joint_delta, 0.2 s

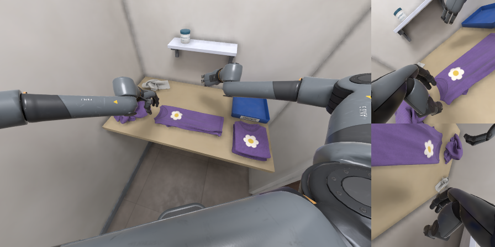R joints 68 74 -87 96 36 -24 -21, 733 -308 199, 74 -45 -50, 32 89 -33, 42, tips 17 17 123, 26 76 125, 6 76 124, -15 76 121. L joints 88 57 -103 106 55 -36 62, 623 56 157, 0 0 -100, -88 48 0, 42, tips 17 -17 123, 26 -76 125, 6 -76 125, -15 -76 121. Torso joints 684. Base. Head -12 52. Camera 124 -16 632, 60 -13 -79, -21 -98 0

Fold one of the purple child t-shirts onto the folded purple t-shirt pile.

R488477522454675408499501t500500500i500500500m500501500r500499500 L501500500500501500499499t500500500i500499500m500500500r500500500 T499 B500500500 E499500
